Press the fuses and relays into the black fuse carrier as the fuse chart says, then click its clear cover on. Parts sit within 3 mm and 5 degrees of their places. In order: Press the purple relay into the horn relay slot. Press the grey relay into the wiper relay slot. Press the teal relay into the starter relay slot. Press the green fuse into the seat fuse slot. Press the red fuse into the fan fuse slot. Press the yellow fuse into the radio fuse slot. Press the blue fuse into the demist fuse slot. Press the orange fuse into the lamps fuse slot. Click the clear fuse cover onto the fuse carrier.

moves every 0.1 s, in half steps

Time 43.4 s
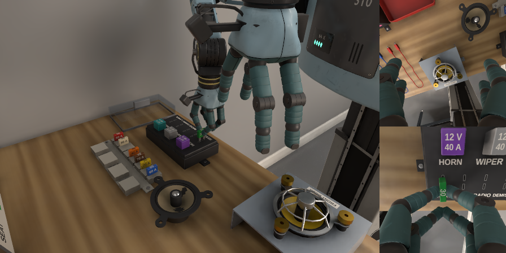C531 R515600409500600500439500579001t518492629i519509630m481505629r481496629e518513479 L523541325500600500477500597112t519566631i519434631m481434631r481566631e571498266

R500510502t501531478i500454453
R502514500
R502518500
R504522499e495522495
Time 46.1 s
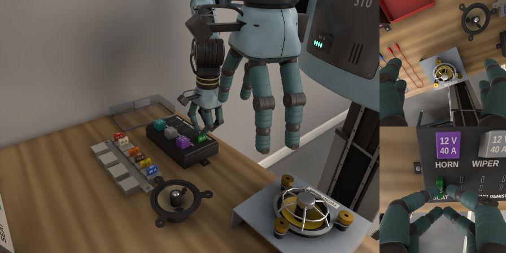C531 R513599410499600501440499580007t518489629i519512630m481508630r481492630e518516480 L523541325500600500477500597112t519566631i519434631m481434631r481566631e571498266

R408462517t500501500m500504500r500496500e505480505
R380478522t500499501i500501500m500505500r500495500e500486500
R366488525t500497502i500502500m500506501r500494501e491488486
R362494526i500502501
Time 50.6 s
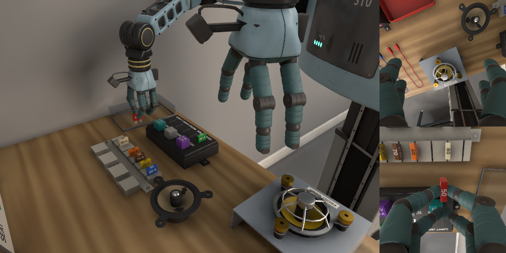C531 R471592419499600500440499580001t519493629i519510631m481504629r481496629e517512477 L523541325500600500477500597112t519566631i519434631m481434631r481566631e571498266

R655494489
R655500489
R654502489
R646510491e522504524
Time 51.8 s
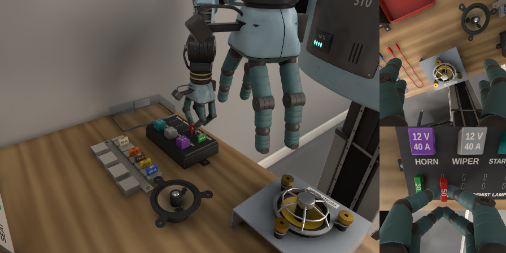C531 R510600417500600500439500579001t519493629i519510631m481504629r481496629e523516486 L523541325500600500477500597112t519566631i519434631m481434631r481566631e571498266

Rt500532477i500453453m500458456
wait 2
R500498498502498501500
R497498497505496503500
hold
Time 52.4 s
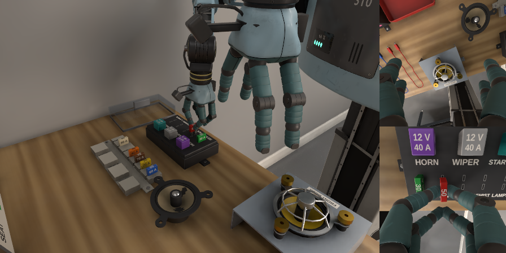C531 R510600416499600501438498578001t519493630i519510631m481504629r481496629e523515486 L523541325500600500477500597112t519566631i519434631m481434631r481566631e571498266

R500500498505498503500
R502506500
R504510501
R504516501
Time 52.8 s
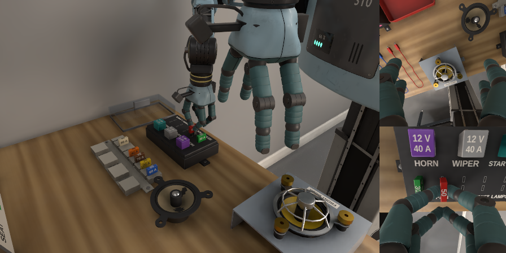C531 R509601416498600503438497578001t519493630i519510631m481504629r481496629e522516484 L523541325500600500477500597112t519566631i519434631m481434631r481566631e571498266

R502520500
R502524500
R502526500
R502528500
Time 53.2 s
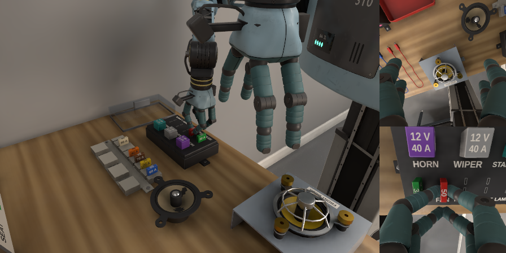C531 R510603416497600503438496578001t519493629i519510631m481504629r481496629e521517484 L523541325500600500477500597112t519566631i519434631m481434631r481566631e571498266

R502530500
R502526500
R500520500t500533475i500453454
R500506502
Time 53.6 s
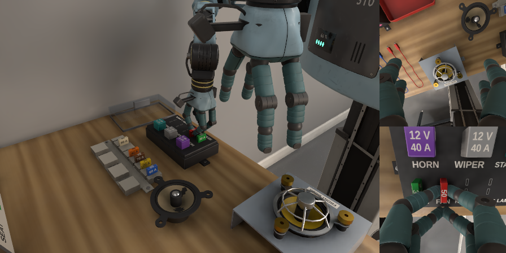C531 R510605416496600502438496578001t519493629i519510630m481504629r481496629e521517483 L523541325500600500477500597112t519566631i519434631m481434631r481566631e570498266

R500494502
R500492502
hold
hold
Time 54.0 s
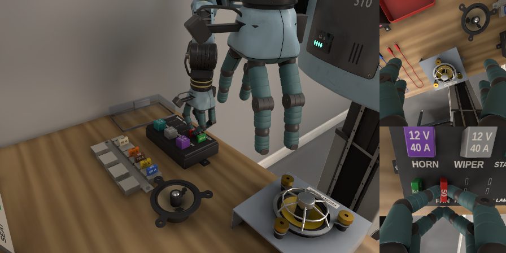C531 R510604416498600503438496578001t519493629i519510631m481504629r481496629e521517484 L522541325500600500477500597112t519566631i519434631m481434631r481566631e571498266

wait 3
Rt500526483i500460469m500464470r500536470
R500498500t500510495i500484492m500486492r500514492
R500502500t500499500i500501500m500501500r500499500
Rt500497500i500503500m500503500r500497500
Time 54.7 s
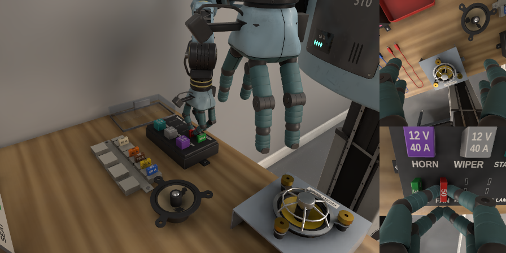C531 R510604416498600503438497578004t519491630i519511631m481506630r481494630e521517484 L523541325500600500477500597112t519566631i519434631m481434631r481566631e571498266

R502494500t500497500i500504500m500503500r500497500
R500482498e500488502 Le498502500
R492460492e500482500
R481446480i500499500e491476490
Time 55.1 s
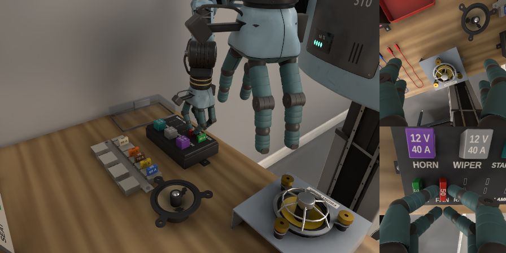C531 R509602416498600503438497578010t519488630i519515631m481508630r481492630e521516484 L523541325500600500477500597112t519566631i519434631m481434631r481566631e571498266

R455450457e474478467
R427464435498502499500t500499501i500499500m500504501r500496501e457482438
R407482417t500498501m500505501r500495501e446492416
R396492407t500498501i500501500m500505501r500495501e445498404
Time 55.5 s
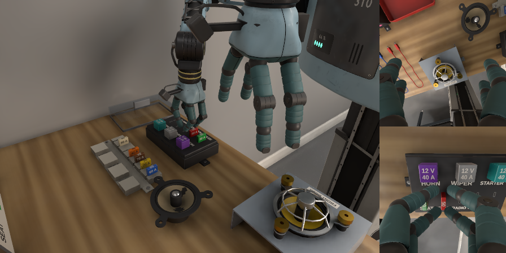C531 R500596408499600502438497579010t519487631i519514631m481511630r481489630e516513476 L523541325500600499477500597112t519566631i519434631m481434631r481566631e571499266

R394498405e449502397
R396506407498502500500t500499500m500502500r500498500
R407528417t500499500
R422554430496502501500m500501500r500499500
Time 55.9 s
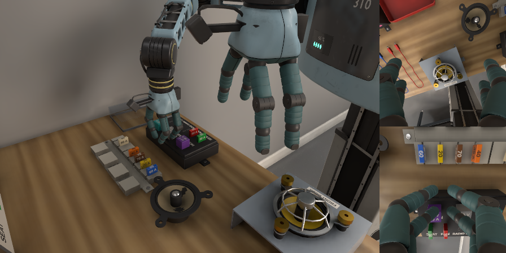C531 R484597394500600502439498579012t519486631i519515631m481514631r481486631e509515460 L523541324500600499477500597112t519566631i519434631m481434631r481566631e571499266

R450572454
R472572476496502501500
R490560492
R498542499
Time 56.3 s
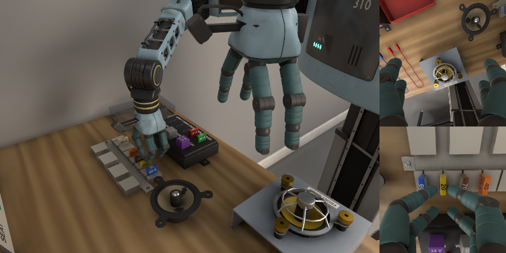C531 R477607388501600501440500580013t519486631i519515631m481514631r481486631e507522452 L523541324500600500477500597112t519566631i519434631m481434631r481566631e571499266

R502526500
R502512501
hold
hold
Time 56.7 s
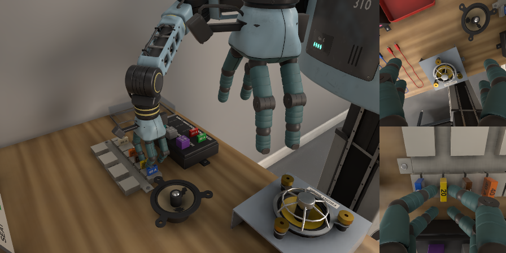C531 R477610388500600500440500580013t519486631i519515631m481514631r481486631e507523451 L523541324500600500477500597112t519566631i519434631m481434631r481566631e571499266

hold
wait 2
Rt500504500i500495500m500496500r500504500
hold
Rt500504500m500496500r500504500
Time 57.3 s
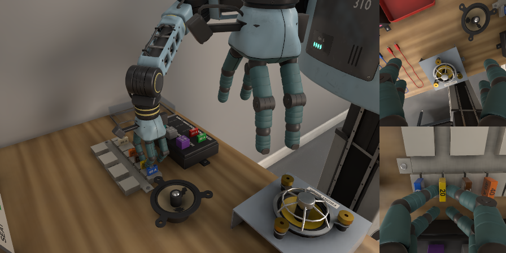C531 R477610388500600500440500580008t519488631i519512631m481512631r481488631e507523451 L523541324500600500477500597112t519566631i519434631m481434631r481566631e571499266

Rt500505500m500496500r500504500
Rt500499500i500501500m500496500r500504500
Rt500499500m500496500r500504500
Ri500500499m500496500r500504500
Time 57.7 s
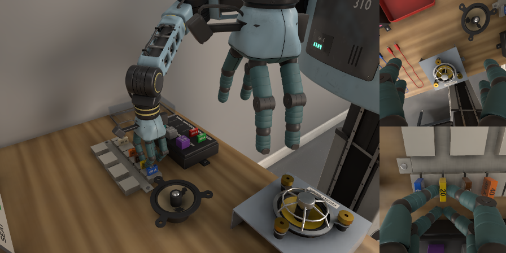C531 R477610388500600500440500580008t519488631i519513631m481508631r481492631e507523451 L523541324500600500477500597112t519566631i519434631m481434631r481566631e571499266

Rt500508497i500488495m500491496r500509496
Rt500523488i500468481m500471481r500529481
Rt500533477i500455462m500459461r500541461
Rt500534474i500454455m500457455r500543455
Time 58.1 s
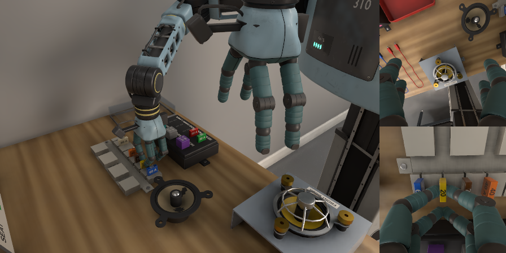C531 R477610388500600500440500580002t519491630i519510630m481505630r481495630e507523451 L523541324500600500477500597112t519566631i519434631m481434631r481566631e571499266

Ri500454455
R502494500
R502482501t500532476
R503464503
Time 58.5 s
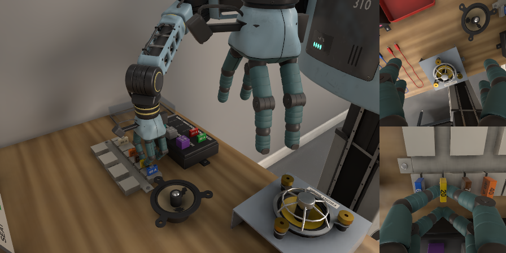C531 R477609388500600500440500580001t519492629i519510630m481504629r481496629e507523451 L523541324500600500477500597112t519566631i519434631m481434631r481566631e571499266

R506442509
R518424523
R535414545
R555418571
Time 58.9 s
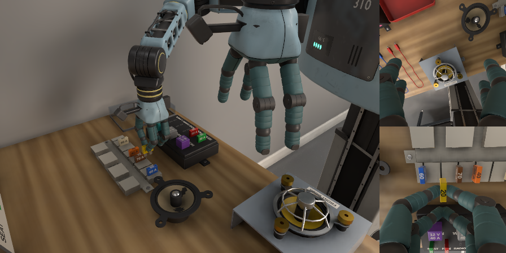C531 R480598392499600500440500580001t519492629i519510630m481504629r481496629e508518457 L523541324500600500477500597112t519566631i519434631m481434631r481566631e571499266

R573436592e538462604
R582460606e550472612
R590480615
R593494616
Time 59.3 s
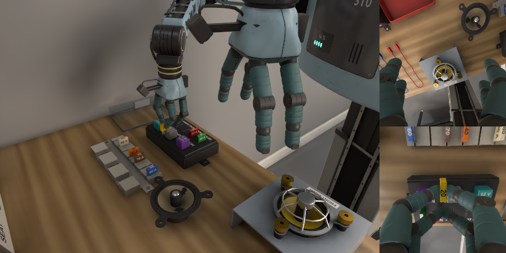C531 R491592407499600500440499580001t519492629i519510630m481504629r481496629e515513474 L523541325500600500477500597112t519566631i519434631m481434631r481566631e571498266

R592504614
R580518598501498498500
R560534572
R537544545
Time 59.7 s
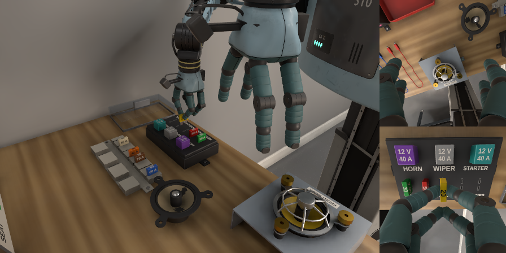C531 R503595422499600500439500579001t519492629i519510630m481504629r481496629e527515490 L523541325500600500477500597112t519566631i519434631m481434631r481566631e571498266

R519542520
R510532508i500454454
R505520503
hold
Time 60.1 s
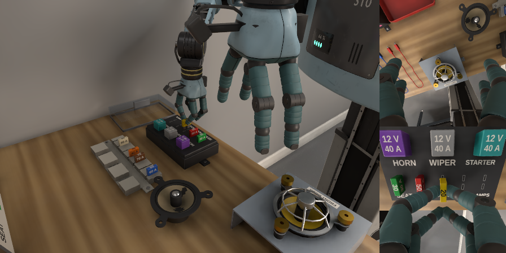C531 R504600423500600500439500579001t519492629i519510630m481504629r481496629e528517491 L523541325500600500477500597112t519566631i519434631m481434631r481566631e571498266

hold
hold
R502498500
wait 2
R502500500
R500504500
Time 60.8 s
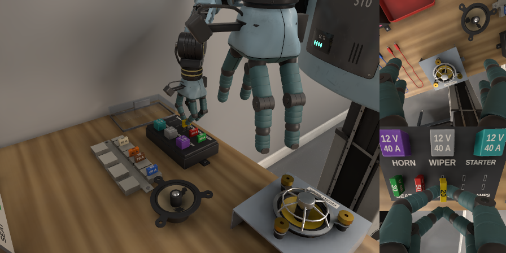C531 R504600424500600500439500579001t519492629i519510630m481504629r481496629e528517491 L523541325500600500477500597112t519566631i519434631m481434631r481566631e571498266

R500510500
R502514500
R502518500
R504522499
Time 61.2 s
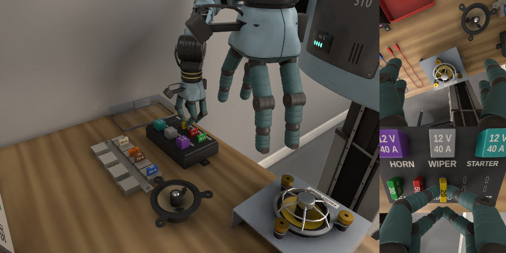C531 R504602423500600500439500579001t519492629i519510630m481504629r481496629e527518490 L523541325500600500477500597112t519566631i519434631m481434631r481566631e571498266

R504526499
R502528500
R502530501500498498500t500532478
R502532501t500532476i500454456
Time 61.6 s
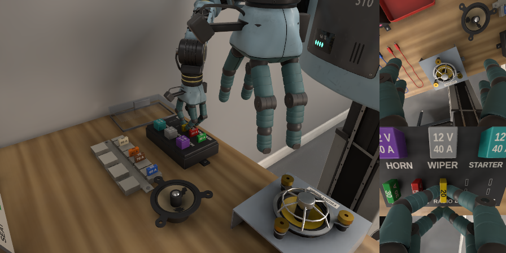C531 R504604423499600500439499579001t519492629i519510630m481504629r481496629e527519490 L523541325500600500477500597112t519566631i519434631m481434631r481566631e571498266

hold
R502516501e492500494
R502502501e495494497
R502494501
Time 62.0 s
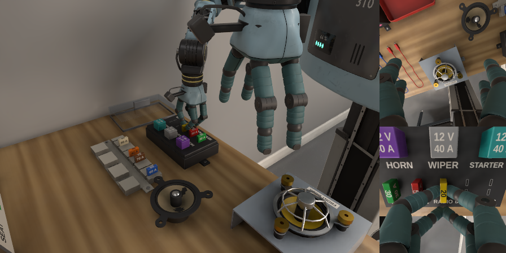C531 R504604423499600500438500579001t519492629i519510630m481504629r481496629e527518490 L523541324500600500477500597112t519566631i519434631m481434631r481566631e570499266

R502494501
hold
hold
hold
hold
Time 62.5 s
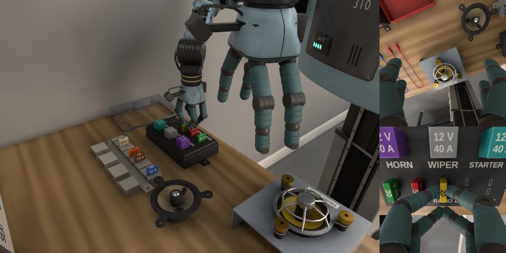C531 R504604423500600500438500579001t519492629i519510630m481504629r481496629e527518489 L523541325500600500477500597112t519566631i519434631m481434631r481566631e571499266

R502498500t500526483i500461469m500464469r500536469
R502500500t500510495i500484492m500486492r500514492
R502504500t500499500i500501500m500501500r500499500
Rt500497500i500503500m500503500r500497500
R502494500t500497500i500503500m500503500r500497500
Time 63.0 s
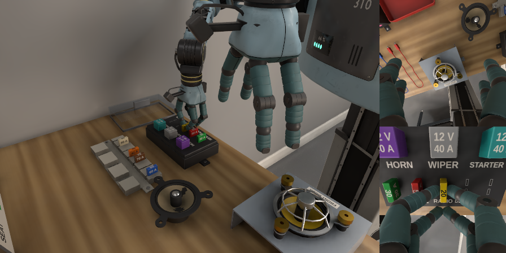C531 R504604423500600500438500579007t519489629i519513631m481507630r481493630e527518489 L523541325500600500477500597112t519566631i519434631m481434631r481566631e571499266

R501480498
R495458487
R487444470i500499500m500504500r500496500
R469450437t500500501i500499500m500504500r500496500
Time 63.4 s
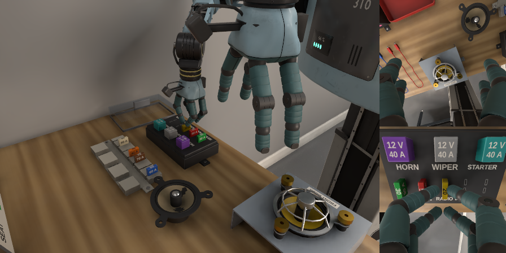C531 R503598421500600500438500579009t519488629i519514630m481510630r481490630e526517489 L523541325500600500477500597112t519566631i519434631m481434631r481566631e571499266

R451464405t500499501i500500501m500505501r500495501
R439482379500502500500t500498501e417486388
R432492366t500498501e419490373
R431498362t500498501i500501500m500502501r500498501
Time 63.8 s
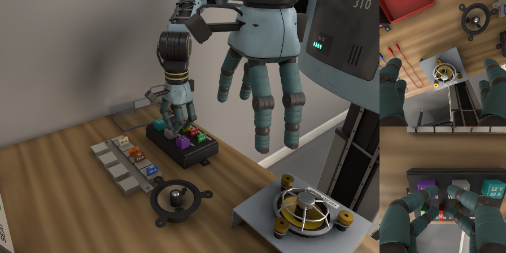C531 R493596404501600501439500579011t519486631i519514631m481513631r481487631e515515475 L522541325500600499477501597112t519566631i519434631m481434631r481566631e570499266

R433504361
R440526374r500499500
R449552393
R465570428
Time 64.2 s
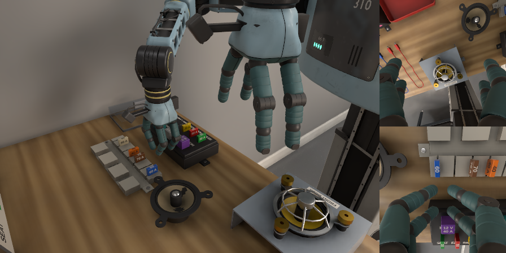C531 R484600385501600501439500579013t519486631i519515631m481514631r481486631e507517455 L523541324500600500477500597112t519566631i519434631m481434631r481566631e571499266

R480574459
R493562485
R500546498
hold
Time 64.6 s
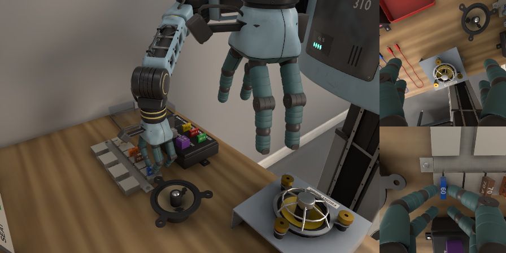C531 R482609381501600500439500579013t519486631i519515631m481514631r481486631e506524447 L523541324500600500477500597112t519566631i519434631m481434631r481566631e571499266

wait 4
R502500501
hold
hold
R502500501
hold
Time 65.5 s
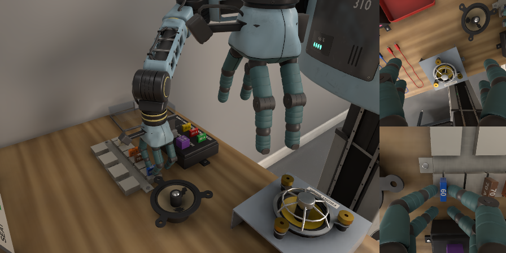C531 R482610381500600500439500579013t519486631i519515631m481514631r481486631e506525447 L523541324500600500477500597112t519566631i519434631m481434631r481566631e571499266

hold
Rt500505500i500495500m500494500r500505500
hold
Rt500505500i500495500
Rt500501500i500499500m500494500r500505500
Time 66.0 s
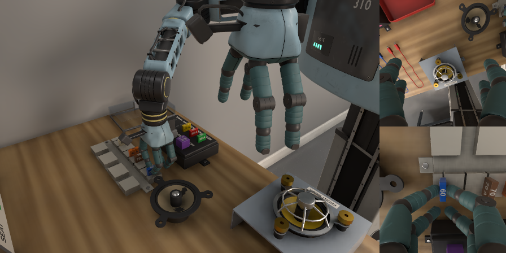C531 R482610381500600500439500579006t519489632i519512632m481510631r481490631e506525447 L523541324500600500477500597112t519566631i519434631m481434631r481566631e571499266

Rm500494499r500505500
Ri500500499
Rt500508497i500489495m500490495r500509496
Rt500522488i500468481m500471480r500529481
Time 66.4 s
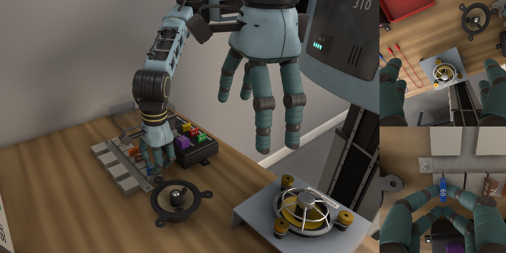C531 R482610381500600500439500579006t519490631i519512631m481506631r481493631e506525447 L523541324500600500477500597112t519566631i519434631m481434631r481566631e571499266

Rt500533477i500455462m500458460r500542461
Rt500535473i500452454m500456453r500544454
Rt500533474
Rm500457454
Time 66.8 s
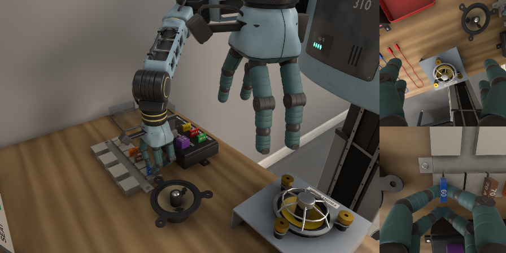C531 R482610381500600500439500579001t519493630i519510631m481504630r481495630e506525447 L523541324500600500477500597112t519566631i519434631m481434631r481566631e571499266

R500494502
R502484501t499532475e500486502
R503466503
R504446509
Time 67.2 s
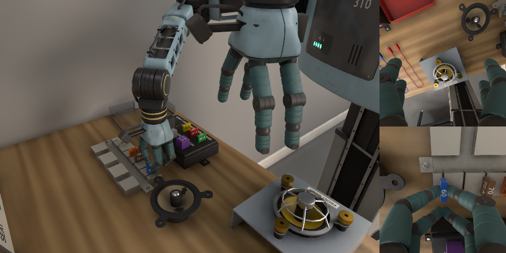C531 R482608381500600500439500579001t518493629i519510631m481504630r481495630e506523448 L523541324500600500477500597112t519566631i519434631m481434631r481566631e571499266

R510428524
R518414549
R528418578
R536434603e530462604
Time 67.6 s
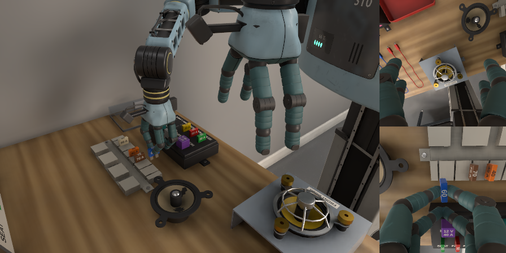C531 R484597387500600500439500579001t518493629i519510631m481504630r481495630e507517456 L523541324500600500477500597112t519566631i519434631m481434631r481566631e571498266

R542456618500500500500e543470615
R546476627t501532476i500453453r500543455e554482619
R547490631e564494617
R549496632e576500618
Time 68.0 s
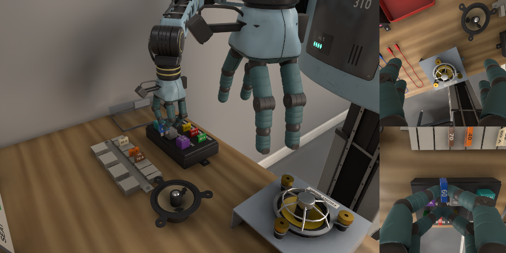C531 R490592405499600499439500579001t519493629i519510631m481504630r481495630e515513475 L523541325500600500477500597112t519566631i519434631m481434631r481566631e571499266

R547502633e585506612
R549508630
R542520611
R531536581
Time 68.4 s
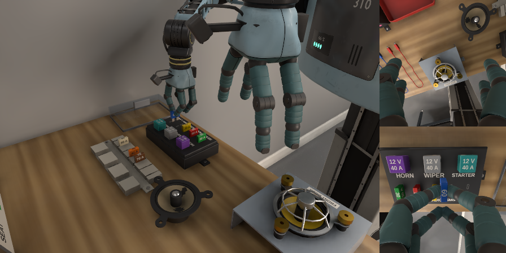C531 R497592425499600499439500579001t519493629i519510631m481504630r481495630e529515491 L523541325500600500477500597112t519566631i519434631m481434631r481566631e571499266

R519544547
R509542522
R504532509
hold
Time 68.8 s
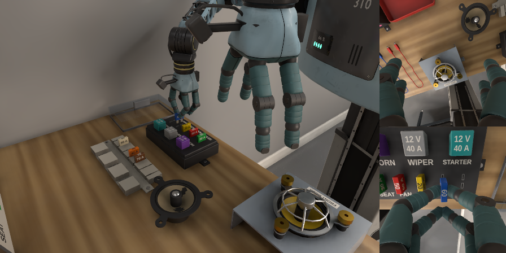C531 R499599431500600500439500579001t519493629i519510631m481504630r481495630e532517494 L523541325500600500477500597112t519566631i519434631m481434631r481566631e571499266

R504508501
hold
hold
hold
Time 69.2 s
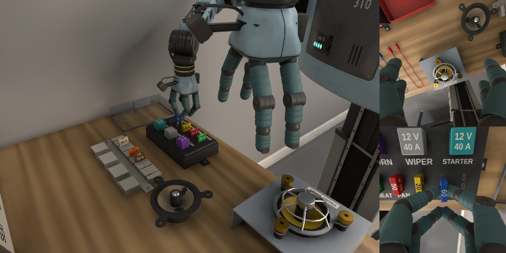C531 R499600431500600500439500579001t519493629i519510631m481504630r481495630e532517494 L523541325500600500477500597112t519566631i519434631m481434631r481566631e571499266

hold
hold
Rt499531477i500453452
R501498498
hold
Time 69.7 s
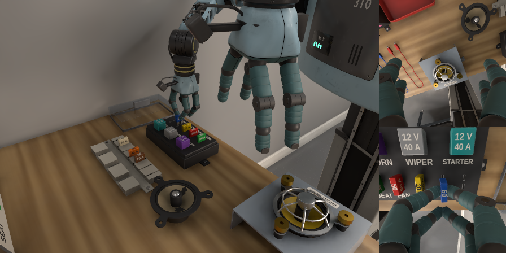C531 R499600431500600500439500579001t518493629i519510631m481504630r481495630e532517494 L523541325500600500477500597112t519566631i519434631m481434631r481566631e571499266

hold
hold
hold
R502500500502504501500
R501502498505506503500
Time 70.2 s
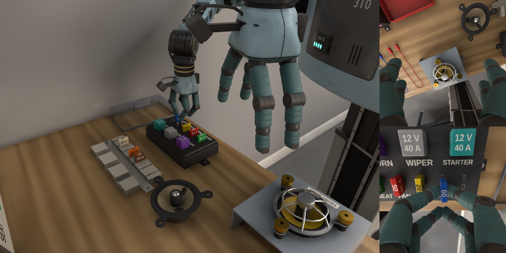C531 R499600431500600500440500580001t518493629i519510631m481504630r481495630e532517494 L523541325500600500477500597112t519566631i519434631m481434631r481566631e571499266

R501506498
R501512498
R501516498
R504520499500500502500
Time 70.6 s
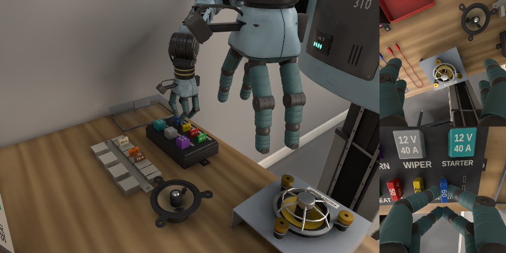C531 R498602430499600502441498581001t518493629i519510631m481504630r481495630e531518493 L523541325500600500477500597112t519566631i519434631m481434631r481566631e571499266

R504522499
R504526499
R502528500
R502532500
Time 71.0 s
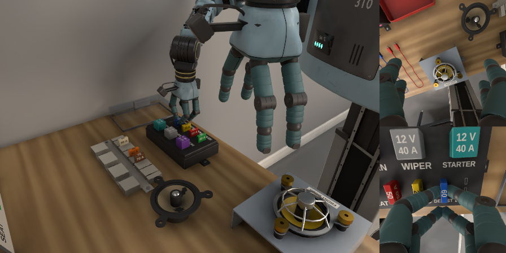C531 R499604430497600502441497581001t518493629i519510631m481504630r481495630e530518493 L523541325500600500477500597112t519566631i519434631m481434631r481566631e571499266

R502530501t501532475i500453454
R502520501
R502506501
R502494501
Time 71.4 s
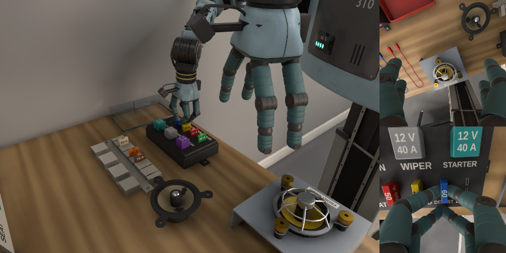C531 R499604430497600502441497581001t519493629i519511630m481504630r481495630e530519492 L523541324500600500477500597112t519566631i519434631m481434631r481566631e570499266

R502492501
hold
hold
R502494500
